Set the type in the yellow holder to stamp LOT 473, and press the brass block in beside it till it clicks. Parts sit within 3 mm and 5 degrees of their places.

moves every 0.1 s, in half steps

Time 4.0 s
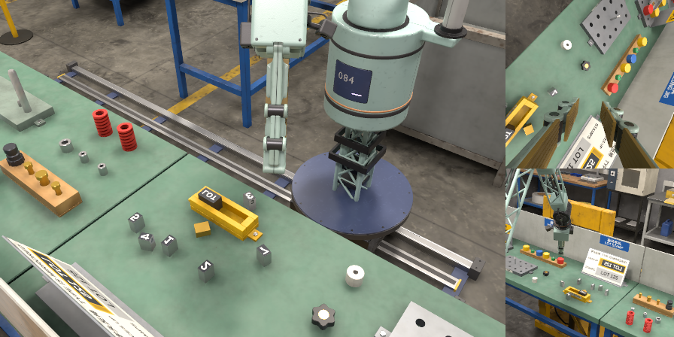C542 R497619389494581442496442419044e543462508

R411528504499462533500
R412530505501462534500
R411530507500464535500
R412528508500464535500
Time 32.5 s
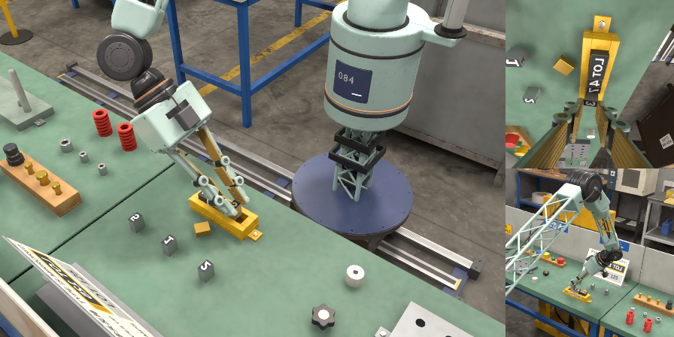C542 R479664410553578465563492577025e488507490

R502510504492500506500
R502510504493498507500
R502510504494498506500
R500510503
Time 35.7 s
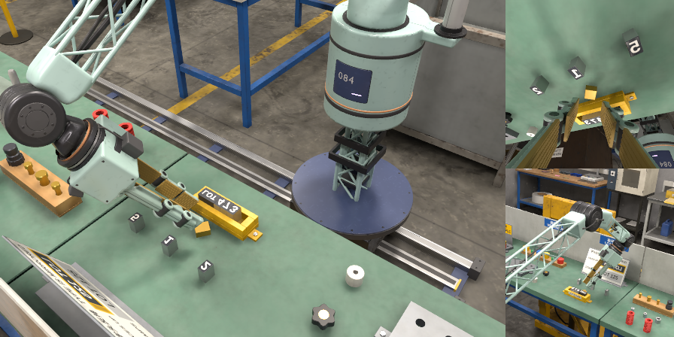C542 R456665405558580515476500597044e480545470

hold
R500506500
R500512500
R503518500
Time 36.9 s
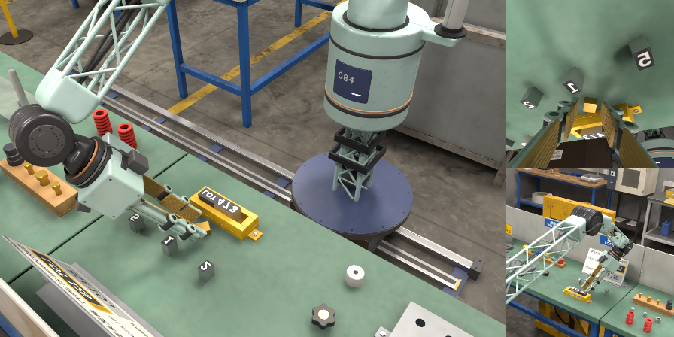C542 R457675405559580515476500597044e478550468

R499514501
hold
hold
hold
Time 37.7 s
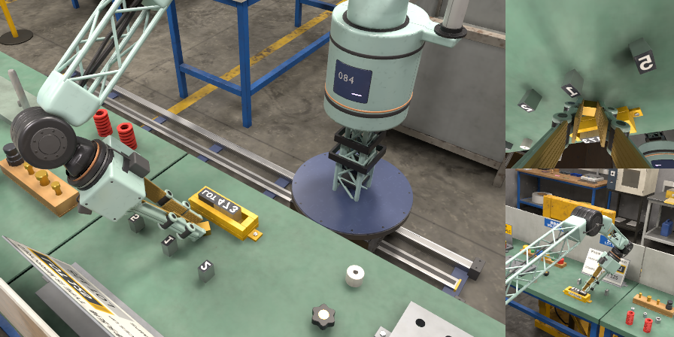C542 R457676405558580514476500597025e478551468

R500500500
R500500500500500500494
hold
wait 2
R500490500
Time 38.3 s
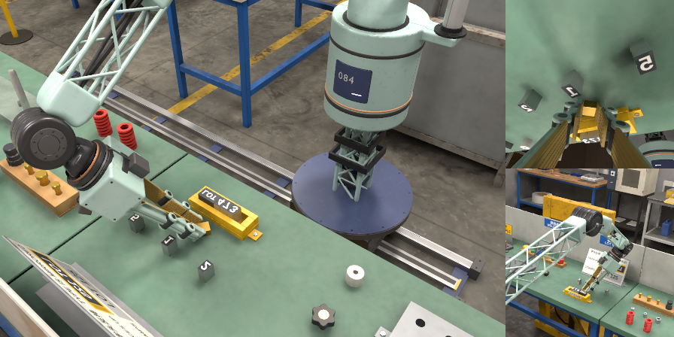C542 R457676405558580514476500597025e478551468

R500476500
R499450501
R500430500501500501500
R504426498509502505500
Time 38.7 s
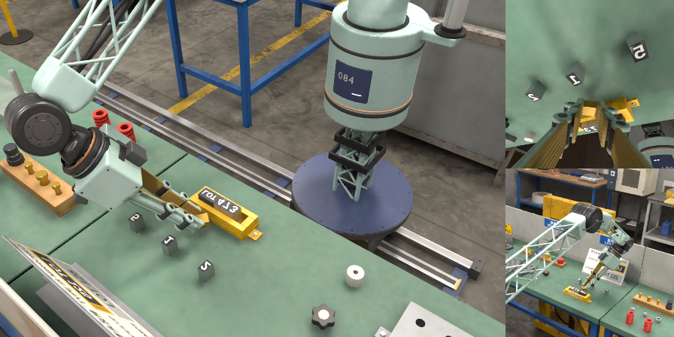C542 R457667405558580514476500597025e480545470

R511442497517504514500
R521466495530510523500
R528482496539514534500
R534494496544516544500
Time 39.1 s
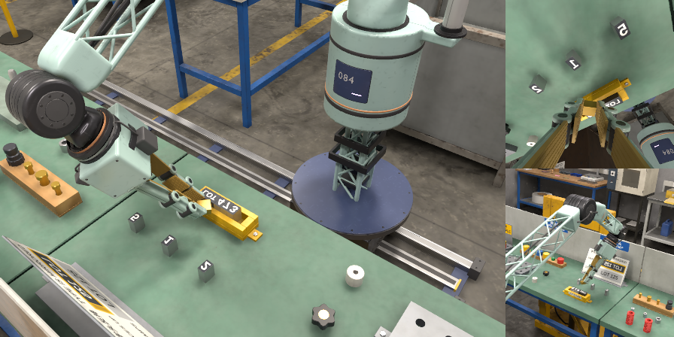C542 R460659404547585525485480597025e489537466

R537496496544516550500
R537496493540518554500
R537496493537518557500
R540496496531516560500
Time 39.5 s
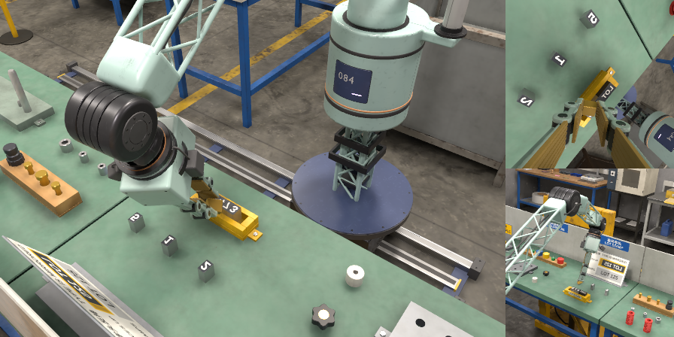C542 R467658404521587544510453588025e506532456

R540498496527514562500
R541498498522514565500
R541498498517512566500
R542498499513508568500
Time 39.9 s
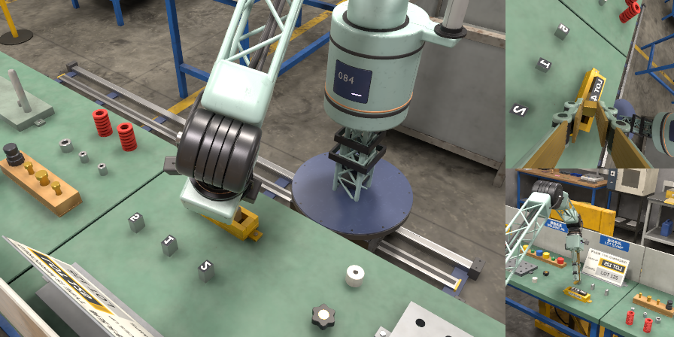C542 R475657403489582557541452577025e526528448

R542500499509506569500
R542500502502504568500
R541502500497500564500
R534506502496496551500
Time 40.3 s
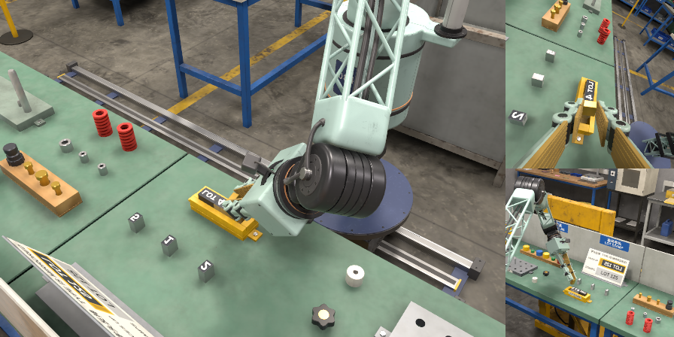C542 R483657403455567559561475575025e546526442

R524516501495496537500
R514528502498500520500
R507536501
R501532499
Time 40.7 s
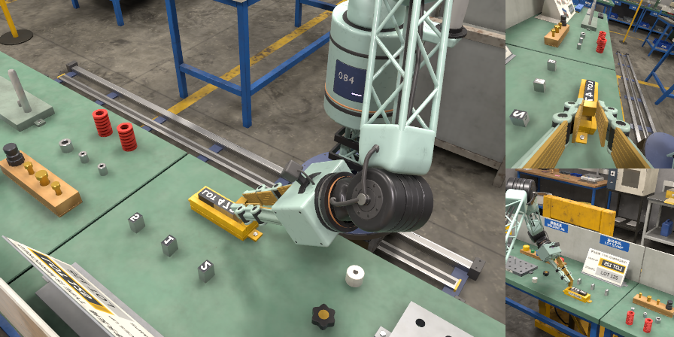C542 R487662404443559557564488576025e553530438

R500518500
R500508500
hold
hold
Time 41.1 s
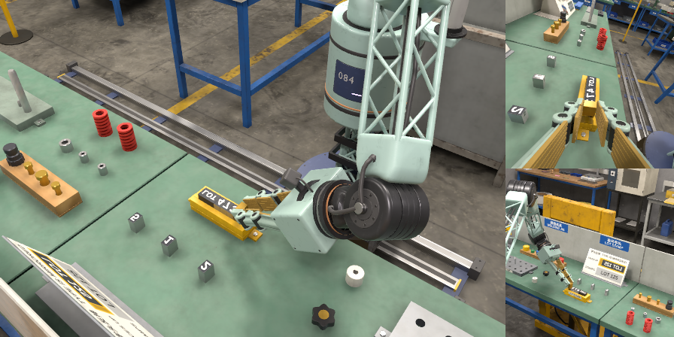C542 R487665404444560557564488576025e553531438

hold
R499500501500498500500
R496502504
R496504504500498500500
R497506503
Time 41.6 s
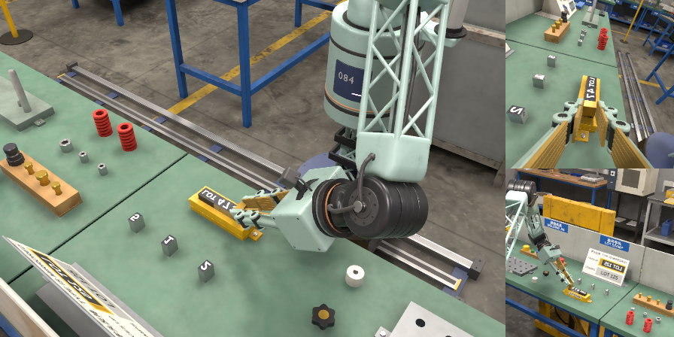C542 R486665404443560556563488577025e552531438

R497506500
R497504497
R499504499499500501500
R503506500494500506500
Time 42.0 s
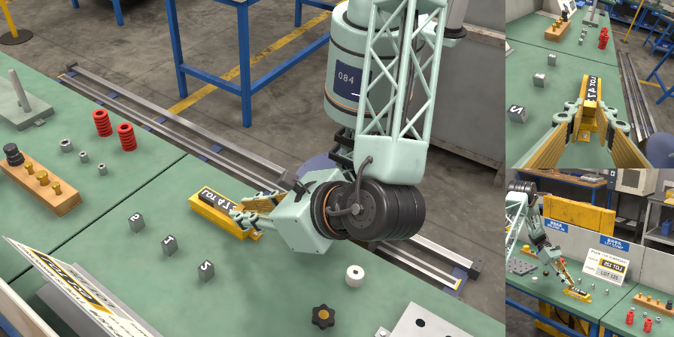C542 R486666404443560556563488577025e552532438

R504508501492498509500
R506510503489498509500
R506508503489502509500
R504506501492502506500
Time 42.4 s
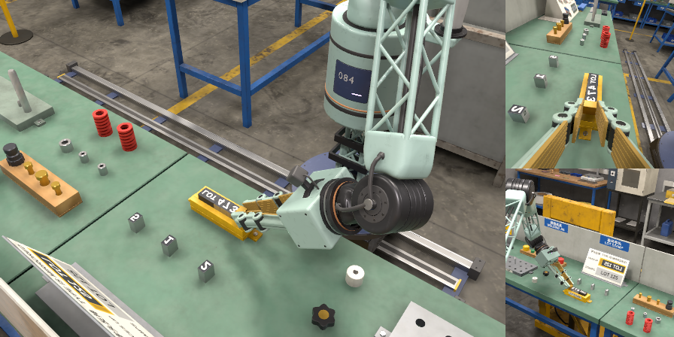C542 R487668405438560551563498578025e555529438

R503502500497502503510
R500500500500500500509
hold
hold
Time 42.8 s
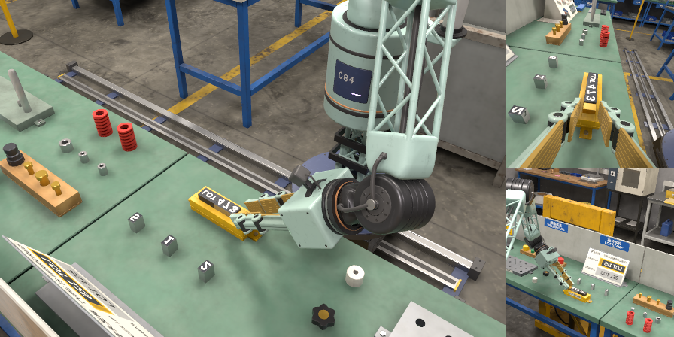C542 R487669405438560551563500578034e555529438

hold
hold
R497494503
R493486504
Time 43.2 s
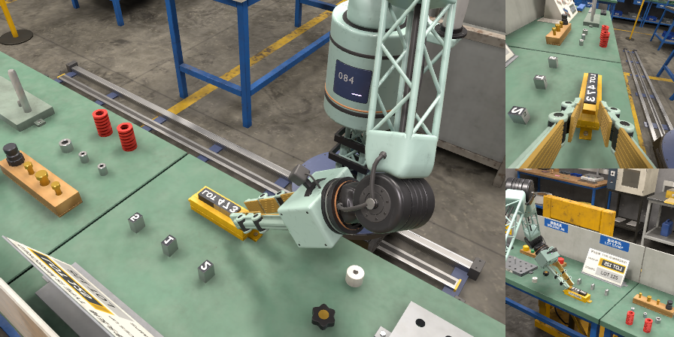C542 R487668405438560551563500578034e555529438

R490480507
R489482509
R489490509500502500500
R490496507
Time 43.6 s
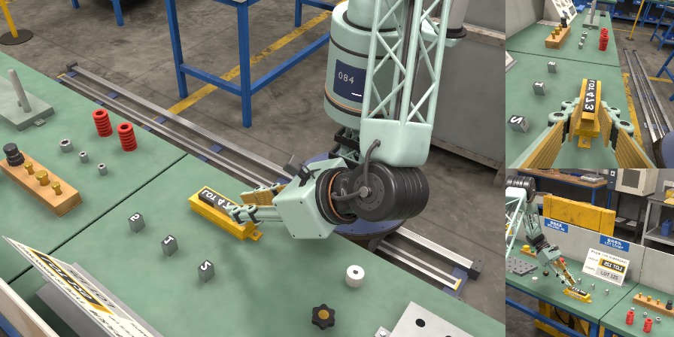C542 R485665407438560551563500577034e554526440

hold
hold
R501500499500500500466
hold
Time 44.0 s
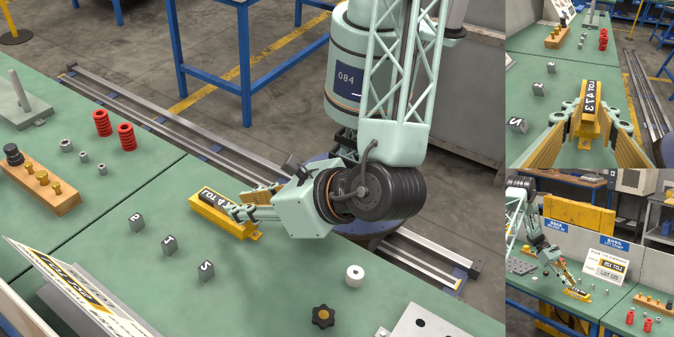C542 R484665407438560551564500577028e553526440

hold
hold
hold
hold
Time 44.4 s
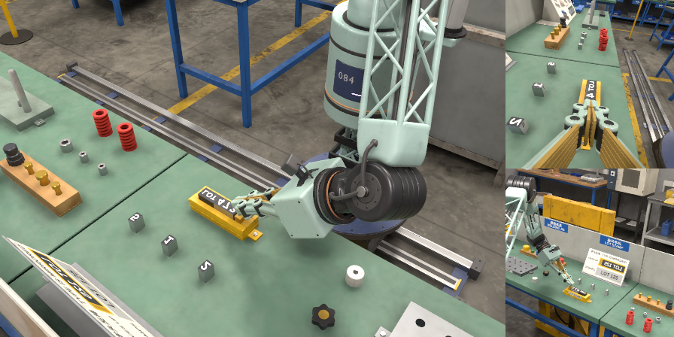C542 R484665407438560551564500577000e553526440

R500502500
R500506500
R500512500
R500516500
R500518500
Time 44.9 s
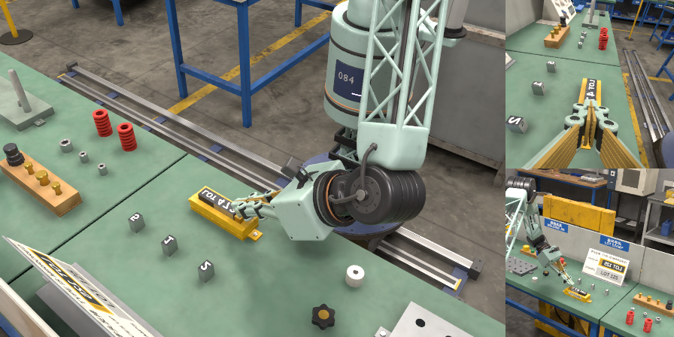C542 R484666407438560551564500577000e553527440

R500522500
R499528501
R499528501
R499530501
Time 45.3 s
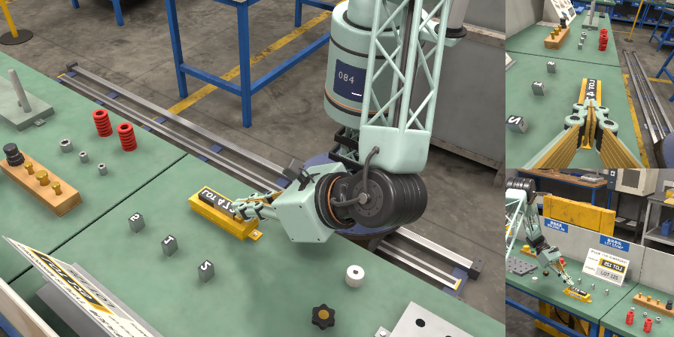C542 R484666407437558552564500577000e553528439

hold
hold
R499518501
R499506501
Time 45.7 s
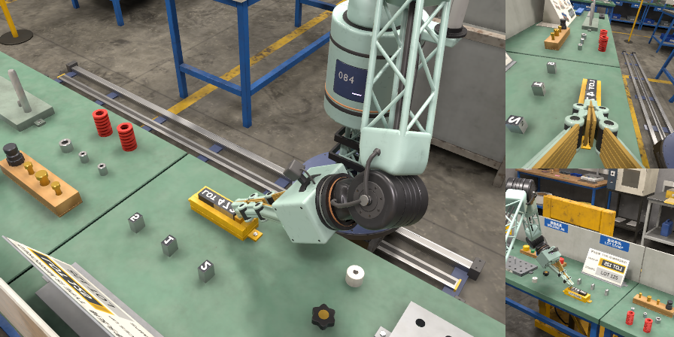C542 R484666407437558552564500577000e554528439

R499488501
R500470500499500499540
R508446494500500500540
R517434485500500500540
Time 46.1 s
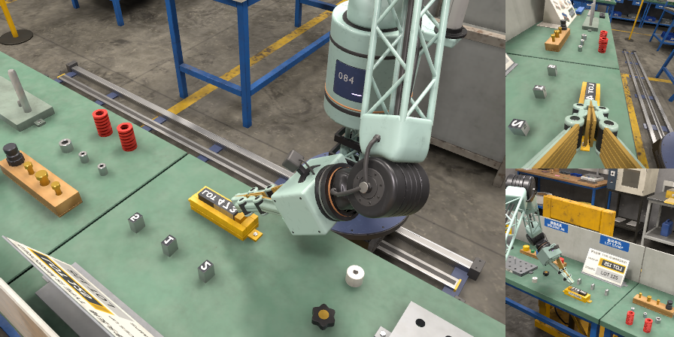C542 R485661406438560551563500577000e554523442

R521428481500500500540
R522432482500500500540
R518442487500500500538
R515454490
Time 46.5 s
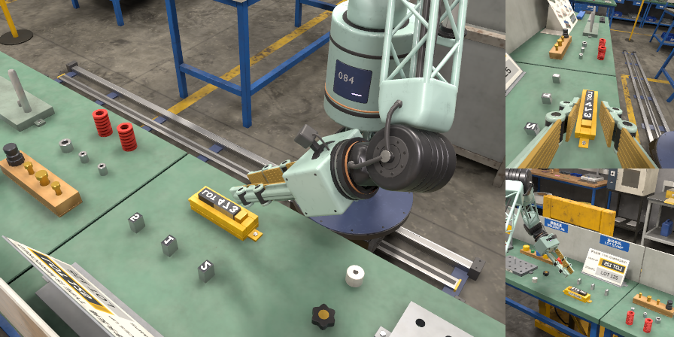C542 R489647403438561550563500578041e558515446

R508470491
R506482494
hold
hold
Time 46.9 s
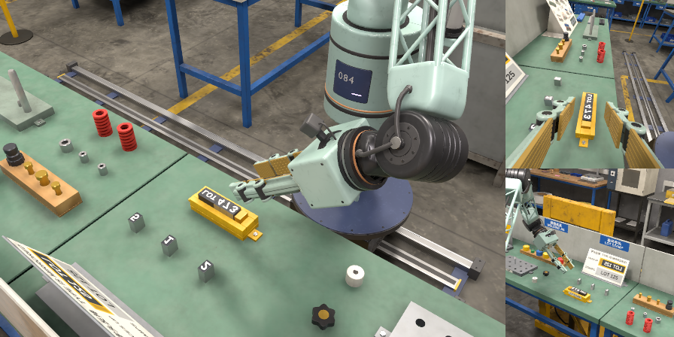C542 R490642402438560550563500578060e559513447

hold
hold
hold
hold
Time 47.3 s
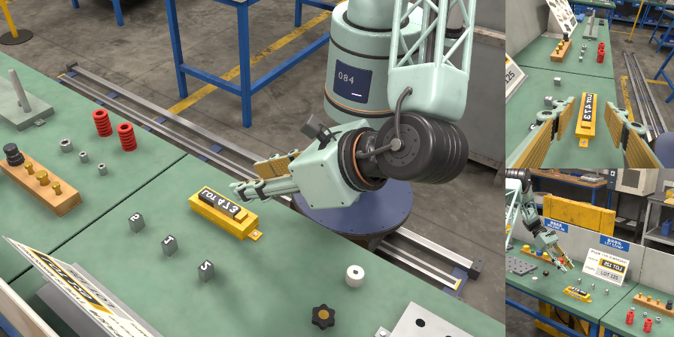C542 R490643402438560550563500578060e559514446

hold
hold
hold
hold
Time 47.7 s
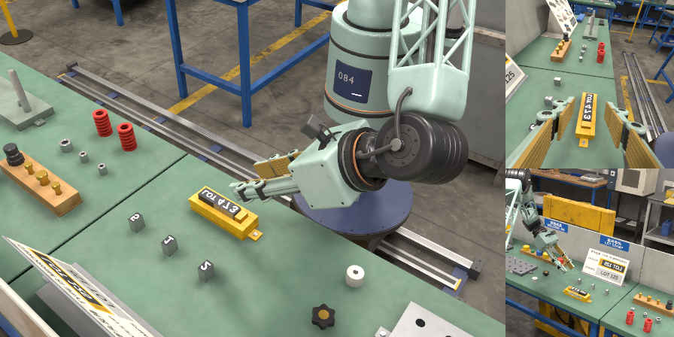C542 R490643402438560550563500578060e559514446

done
